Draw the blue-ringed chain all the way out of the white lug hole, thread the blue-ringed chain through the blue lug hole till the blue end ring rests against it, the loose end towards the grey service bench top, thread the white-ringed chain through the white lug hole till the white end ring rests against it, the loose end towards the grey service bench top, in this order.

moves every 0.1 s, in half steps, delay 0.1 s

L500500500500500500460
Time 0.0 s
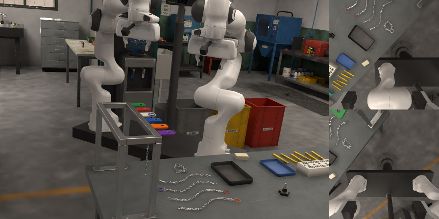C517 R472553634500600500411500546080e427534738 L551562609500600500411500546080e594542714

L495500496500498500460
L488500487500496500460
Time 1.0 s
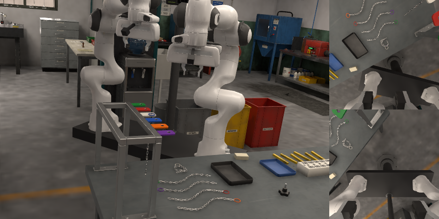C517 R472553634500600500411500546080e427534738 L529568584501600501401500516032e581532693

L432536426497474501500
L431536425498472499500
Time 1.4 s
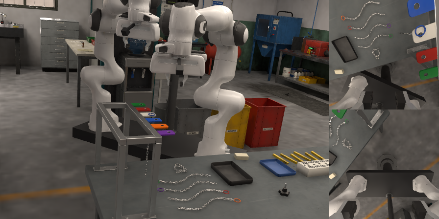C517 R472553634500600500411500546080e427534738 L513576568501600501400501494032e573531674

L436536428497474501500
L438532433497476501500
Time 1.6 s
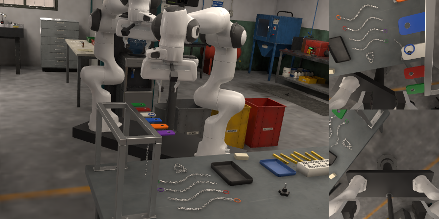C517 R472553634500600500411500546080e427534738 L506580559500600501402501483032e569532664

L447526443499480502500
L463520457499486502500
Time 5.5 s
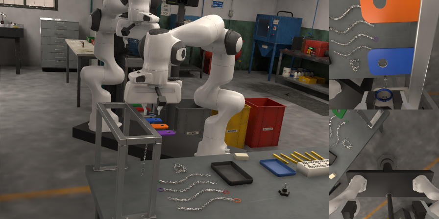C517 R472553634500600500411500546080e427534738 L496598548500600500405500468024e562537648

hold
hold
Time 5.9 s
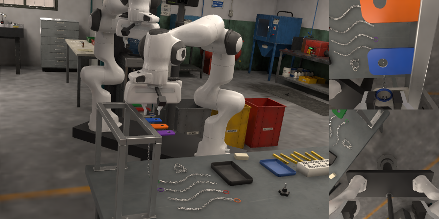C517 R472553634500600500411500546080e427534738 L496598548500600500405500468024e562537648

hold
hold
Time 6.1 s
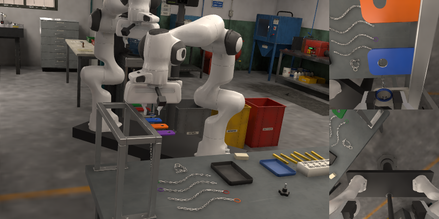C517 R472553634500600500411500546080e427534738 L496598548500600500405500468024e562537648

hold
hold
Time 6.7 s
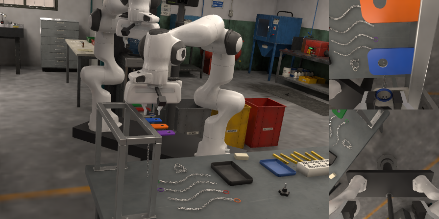C517 R472553634500600500411500546080e427534738 L496598548500600500405500468024e562537648

hold
hold
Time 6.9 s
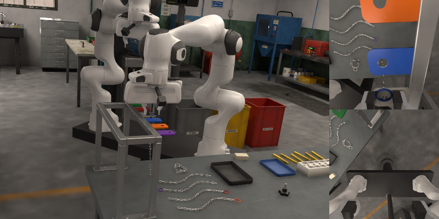C517 R472553634500600500411500546080e427534738 L496598548500600500405500468024e562537648

hold
hold
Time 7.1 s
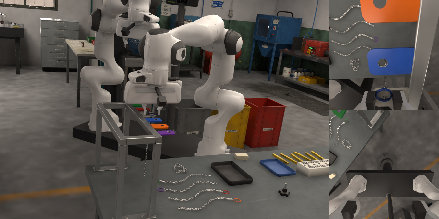C517 R472553634500600500411500546080e427534738 L496598548500600500405500468024e562537648

hold
hold
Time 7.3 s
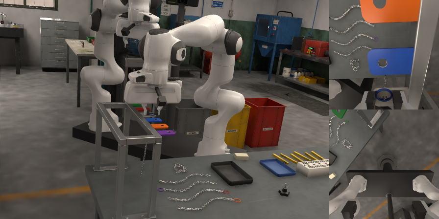C517 R472553634500600500411500546080e427534738 L496598548500600500405500468024e562537648

hold
hold
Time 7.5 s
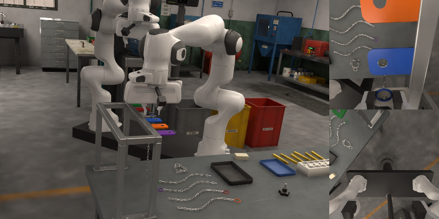C517 R472553634500600500411500546080e427534738 L496598548500600500405500468024e562537648

hold
hold
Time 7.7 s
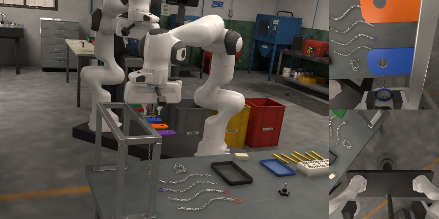C517 R472553634500600500411500546080e427534738 L496598548500600500405500468024e562537648

hold
hold
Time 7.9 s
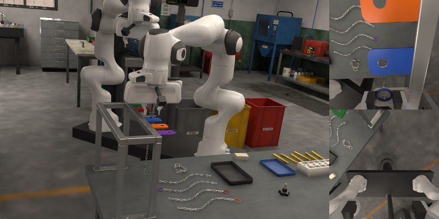C517 R472553634500600500411500546080e427534738 L496598548500600500405500468024e562537648

hold
hold
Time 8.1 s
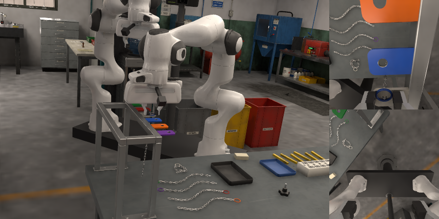C517 R472553634500600500411500546080e427534738 L496598548500600500405500468024e562537648

hold
hold
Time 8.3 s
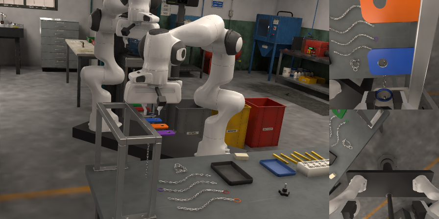C517 R472553634500600500411500546080e427534738 L496598548500600500405500468024e562537648

hold
hold
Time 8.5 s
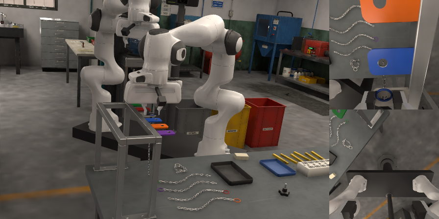C517 R472553634500600500411500546080e427534738 L496598548500600500405500468024e562537648

hold
hold
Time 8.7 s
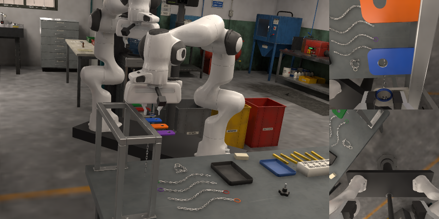C517 R472553634500600500411500546080e427534738 L496598548500600500405500468024e562537648

hold
hold
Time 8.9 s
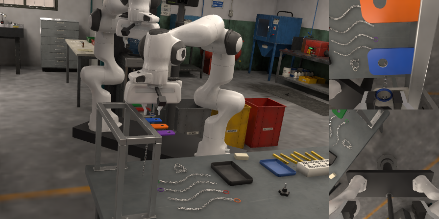C517 R472553634500600500411500546080e427534738 L496598548500600500405500468024e562537648

hold
hold
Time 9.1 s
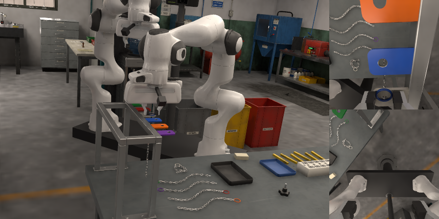C517 R472553634500600500411500546080e427534738 L496598548500600500405500468024e562537648

hold
hold
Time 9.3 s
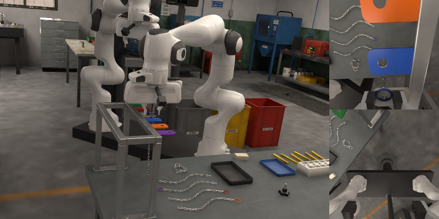C517 R472553634500600500411500546080e427534738 L496598548500600500405500468024e562537648

hold
hold
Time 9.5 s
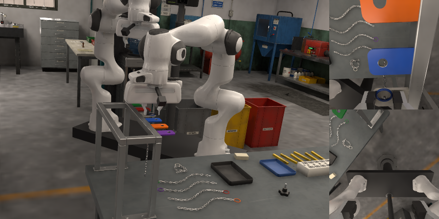C517 R472553634500600500411500546080e427534738 L496598548500600500405500468024e562537648

hold
hold
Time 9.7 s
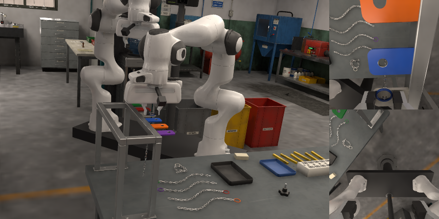C517 R472553634500600500411500546080e427534738 L496598548500600500405500468024e562537648

hold
hold
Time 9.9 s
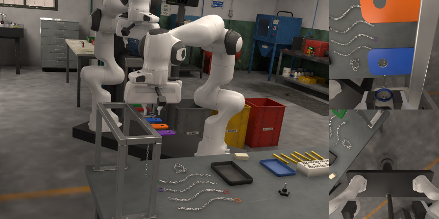C517 R472553634500600500411500546080e427534738 L496598548500600500405500468024e562537648

hold
hold
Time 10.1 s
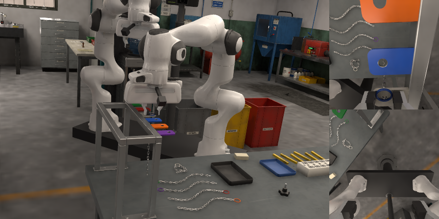C517 R472553634500600500411500546080e427534738 L496598548500600500405500468024e562537648

hold
hold
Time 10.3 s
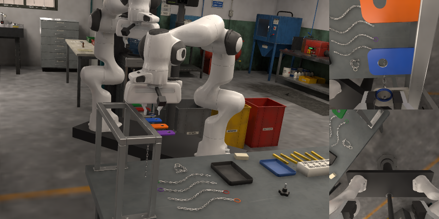C517 R472553634500600500411500546080e427534738 L496598548500600500405500468024e562537648

hold
L500498500500500500490
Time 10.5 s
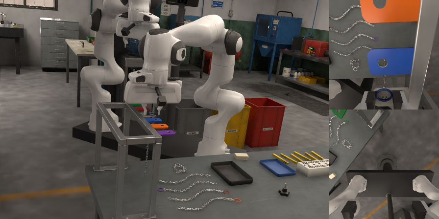C517 R472553634500600500411500546080e427534738 L496598548500600500405500468024e562537648

L500494500500500500490
L500486500500500500490
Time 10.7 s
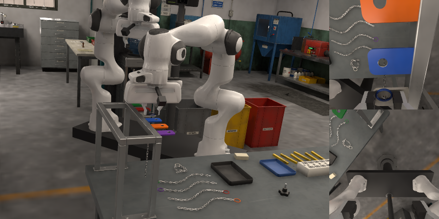C517 R472553634500600500411500546080e427534738 L496598548500600500405500468024e562537648

L500472500
L500456500497500501500
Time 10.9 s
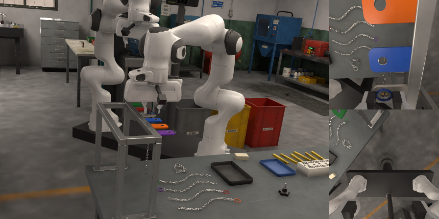C517 R472553634500600500411500546080e427534738 L496596548500600500405500468023e562537648

L500434500492500503500
L499416502489500506500
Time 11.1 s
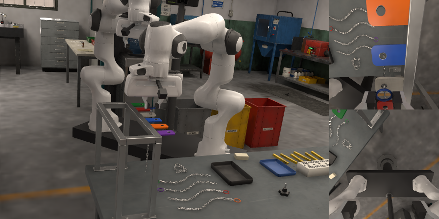C517 R472553634500600500411500546080e427534738 L496590547499600498405499468023e562537648

L500406500486500507500
L500402500484500509500
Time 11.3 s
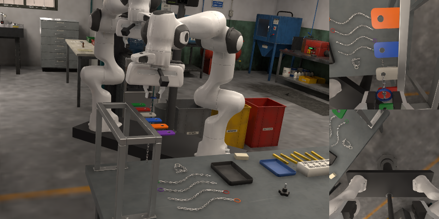C517 R472553634500600500411500546080e427534738 L496580548496600493405495469023e563536651

L500400500483500510500
L499396502483500510500
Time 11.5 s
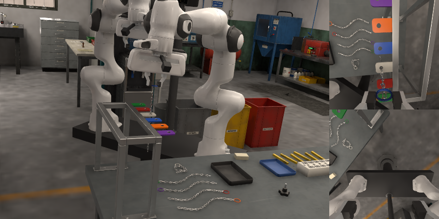C517 R472553634500600500411500546080e427534738 L496569548493599487405489469023e564535653

L500398500481500510500
L500400500481500510500
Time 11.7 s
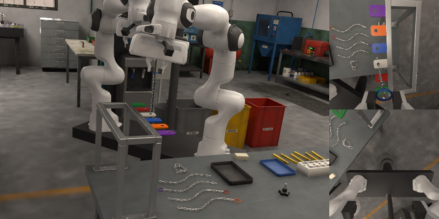C517 R472553634500600500411500546080e427534738 L496557548489597480406483470023e565534656

L500402500483500510500
L500410500484500509500
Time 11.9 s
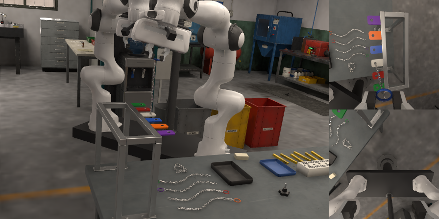C517 R472553634500600500411500546080e427534738 L496546548485595473407478471023e565534657

L501430498489500506500
L502450494492500503500
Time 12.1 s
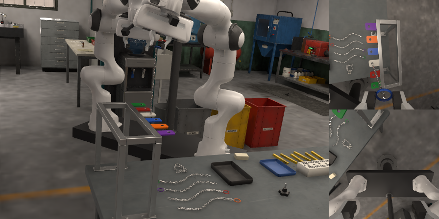C517 R472553634500600500411500546080e427534738 L496536548482593468408473473023e566534658

L503474488
L504488484499500502500
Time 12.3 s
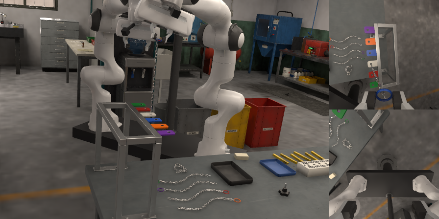C517 R472553634500600500411500546080e427534738 L496532547482592466408472473023e565534657

L507498481
L510502476
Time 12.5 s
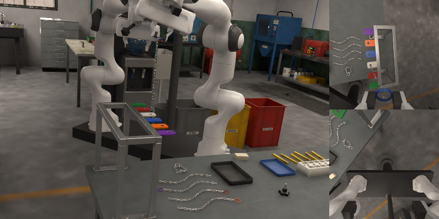C517 R472553634500600500411500546080e427534738 L497531545481592466408471473023e564535655

L511500472
L512500470
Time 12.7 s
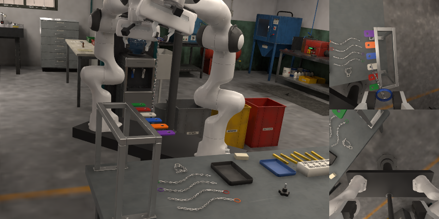C517 R472553634500600500411500546080e427534738 L498531542481592466408471474023e564535653

L512500470
L510500474
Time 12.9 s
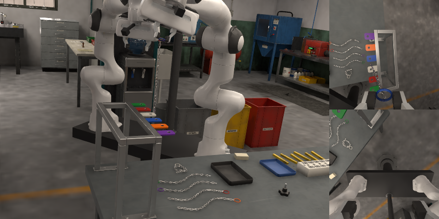C517 R472553634500600500411500546080e427534738 L499531539481592466408471473023e563536650

L509502478498500499500
L507500483
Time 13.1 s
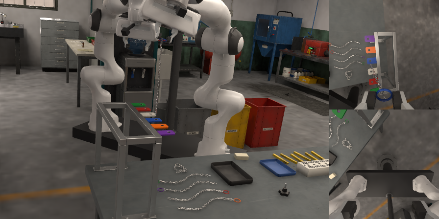C517 R472553634500600500411500546080e427534738 L500531536481592466408471473023e563537647

L503500488
L501500492
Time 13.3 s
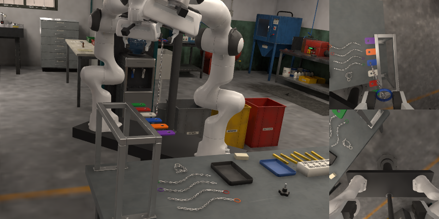C517 R472553634500600500411500546080e427534738 L501531535481592465408471474023e562538646

L501500496
hold
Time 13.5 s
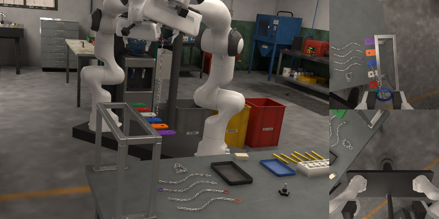C517 R472553634500600500411500546080e427534738 L501531534481592465408471474023e562538645

hold
L500500500
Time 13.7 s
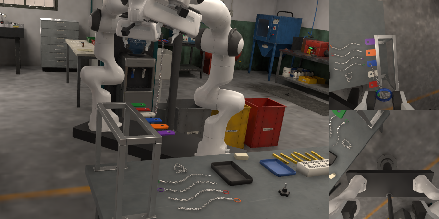C517 R472553634500600500411500546080e427534738 L501531534481592465408471474023e562538645

hold
hold
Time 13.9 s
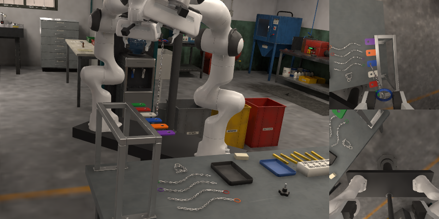C517 R472553634500600500411500546080e427534738 L501531534481592465408471474023e562538645

hold
hold
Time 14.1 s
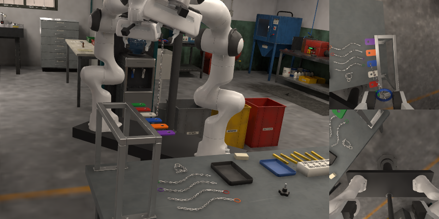C517 R472553634500600500411500546080e427534738 L501531534481592465408471474023e562538645

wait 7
L500504500
L500508500
L500512500
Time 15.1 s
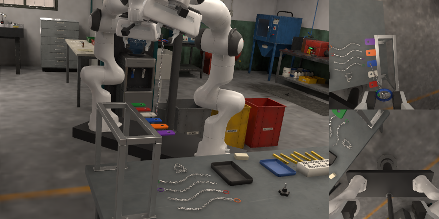C517 R472553634500600500411500546080e427534738 L501531534481592465408471474023e562538645

L501516498
L501520498
